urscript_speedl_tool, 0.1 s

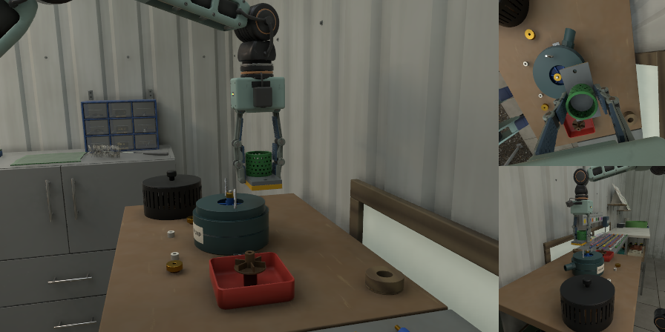R 16 166 818, 0 100 0, 98 0 22, 58. Camera 326, 0 19 98, 100 2 0

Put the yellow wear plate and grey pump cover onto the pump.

speedl(in_tool([0.107, -0.127, -0.029, 0.00, 0.00, 0.00]), a=5)
rq_move(165)
